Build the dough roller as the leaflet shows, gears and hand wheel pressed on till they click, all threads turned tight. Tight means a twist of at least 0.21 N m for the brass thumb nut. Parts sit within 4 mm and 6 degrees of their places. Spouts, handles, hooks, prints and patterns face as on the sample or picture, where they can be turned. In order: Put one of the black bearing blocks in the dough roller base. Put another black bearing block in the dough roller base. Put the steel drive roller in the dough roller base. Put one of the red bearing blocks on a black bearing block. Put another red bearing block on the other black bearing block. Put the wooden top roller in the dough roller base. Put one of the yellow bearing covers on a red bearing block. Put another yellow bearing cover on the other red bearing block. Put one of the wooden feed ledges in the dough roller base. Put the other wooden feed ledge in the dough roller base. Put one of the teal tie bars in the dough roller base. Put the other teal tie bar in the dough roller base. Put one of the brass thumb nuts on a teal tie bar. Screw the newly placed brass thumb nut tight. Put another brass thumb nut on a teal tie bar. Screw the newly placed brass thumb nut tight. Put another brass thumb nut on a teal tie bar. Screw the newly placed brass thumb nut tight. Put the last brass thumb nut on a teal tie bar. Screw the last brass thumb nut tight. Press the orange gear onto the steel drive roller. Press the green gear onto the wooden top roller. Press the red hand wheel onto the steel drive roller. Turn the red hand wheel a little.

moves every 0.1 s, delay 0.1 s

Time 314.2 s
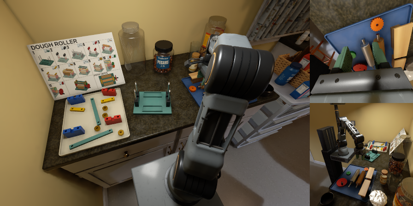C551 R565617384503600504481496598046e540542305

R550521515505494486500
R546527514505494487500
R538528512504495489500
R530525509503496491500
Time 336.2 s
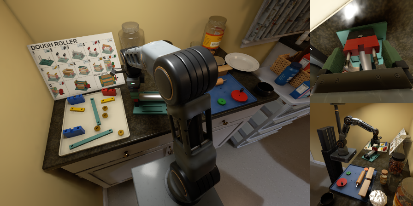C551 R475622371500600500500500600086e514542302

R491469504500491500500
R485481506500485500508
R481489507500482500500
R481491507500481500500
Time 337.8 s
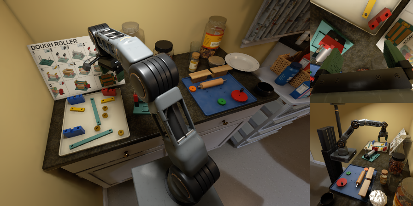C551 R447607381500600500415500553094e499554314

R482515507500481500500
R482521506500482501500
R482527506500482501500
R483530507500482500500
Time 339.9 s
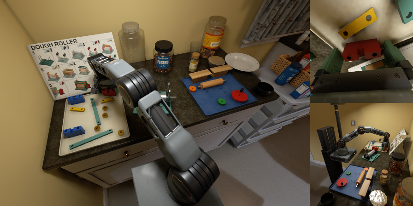C551 R432641386500600500400500505094e486573324

R500500500500500500460
R500500500500500500460
R500500500500500500460
R500500500500500500460
R500500500500500500460
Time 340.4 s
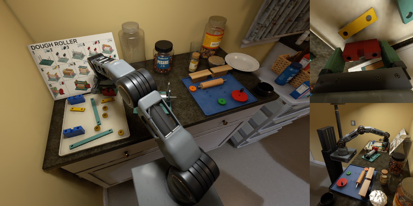C551 R432641386500600500400500505077e486573324

R500500500500500500490
R500500500500500500490
R500500500500500500490
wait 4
R501492500
R503483499500501500500
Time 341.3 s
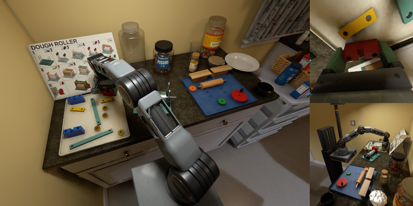C551 R432641386500600500400500505076e486573324

R508473498500504500500
R515466497500508500500
R522459496500511500500
R527455495500513500500
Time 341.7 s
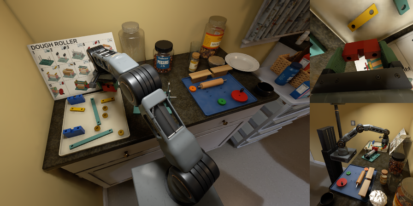C551 R437628385500600500401499514076e489567322

R529453495500515499500
R529455495499516499500
R532460494499517500500
R535467494500518500500
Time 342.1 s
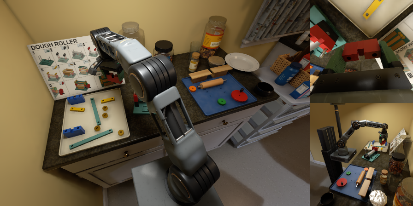C551 R449609383500600500407500536076e498556316

R537478493500518500500
R536489493500518499500
R536495493499518499500
R537498493500519500500
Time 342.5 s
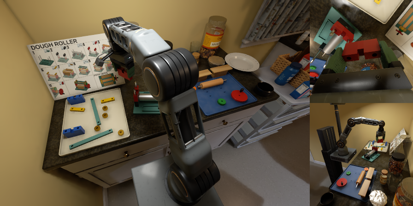C551 R465601380500600500420500559076e508547309

R537500493500519500500
R537500493500518499500
R536499494500518499500
R536499493500519500500
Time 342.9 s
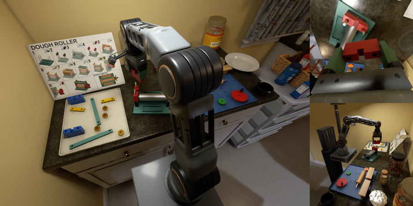C551 R481601377500600500439500579076e516542302

R537499493500519500500
R537499493500519500500
R536498494499518500500
R536498494499518499500
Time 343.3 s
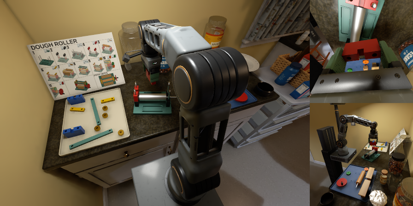C551 R497601374499600500464500593076e522539296

R536498493500518499500
R536498493500518499500
R532499494500516500500
R525503496500513500500
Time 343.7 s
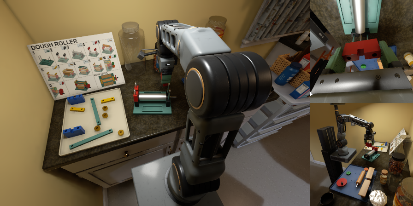C551 R512600371500600500490500600076e526537290

R514508498500508500500
R506512499
R501509500
hold
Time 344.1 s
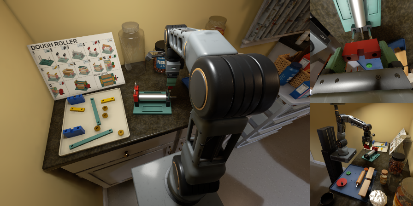C551 R517604370500600500500500600076e528537289

hold
R500500500
R500502500
R501504499
R501505500500501499500
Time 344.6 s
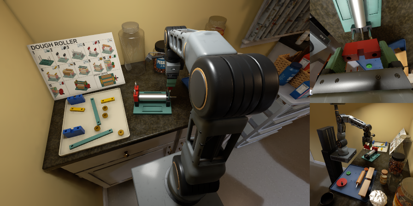C551 R517605370500600500500500600076e528537289

R500505500
R500505500500500500500
R500505500
R500505500
